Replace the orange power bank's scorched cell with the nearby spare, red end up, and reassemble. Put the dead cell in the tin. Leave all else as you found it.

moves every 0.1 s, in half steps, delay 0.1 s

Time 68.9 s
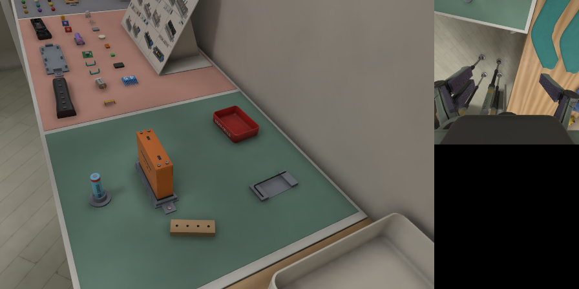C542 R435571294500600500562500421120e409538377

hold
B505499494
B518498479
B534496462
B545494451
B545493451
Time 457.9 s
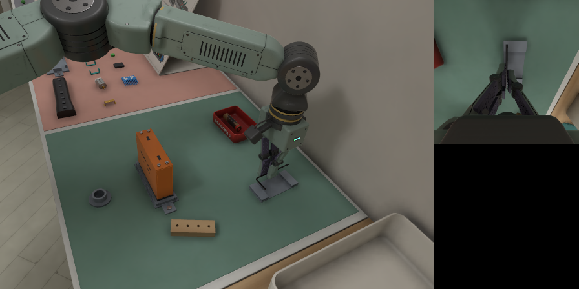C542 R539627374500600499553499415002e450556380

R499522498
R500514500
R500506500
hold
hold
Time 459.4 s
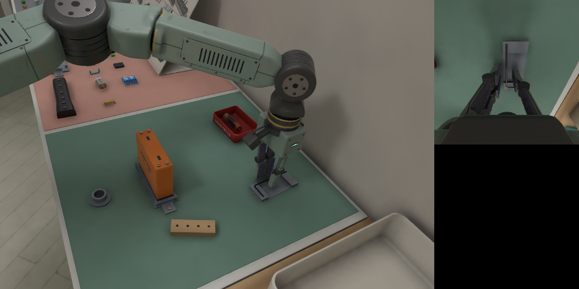C542 R539629373500600499553499415022e450558380

R500430500500500500540
R500416500500500500540
R500414500500500500540
R501416502500500500540
R500432500500500500532
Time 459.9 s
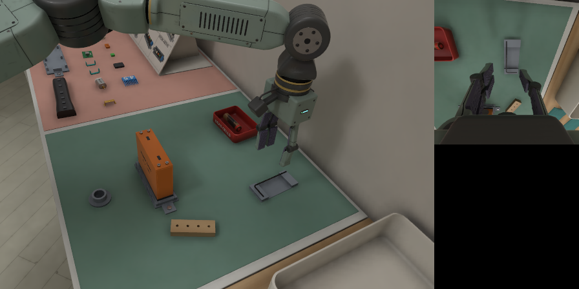C542 R539609374501600499553499415056e448549379

R500450500
R499472498
hold
R500500500
hold
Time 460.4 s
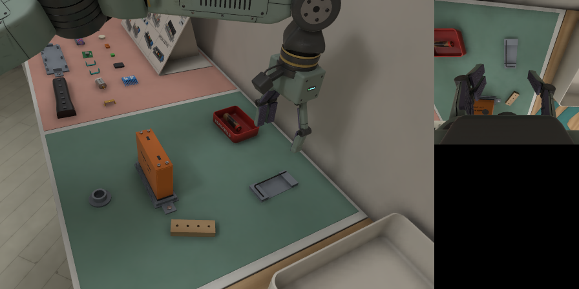C542 R539600373501600499553499415084e448545377

hold
hold
hold
hold
hold
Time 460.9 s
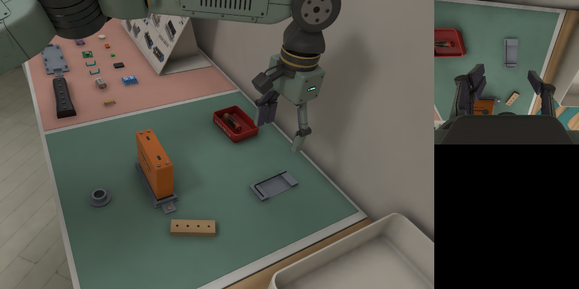C542 R539600374501600499553499415084e449545377

hold
hold
hold
hold
hold
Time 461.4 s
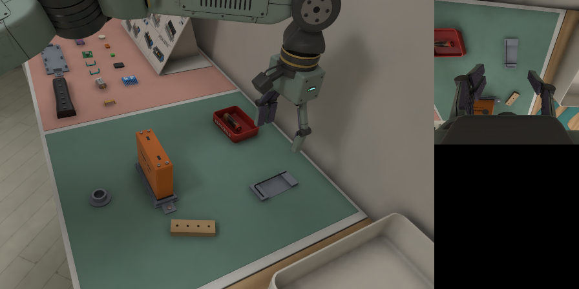C542 R539600374501600499553499415084e449545377

done
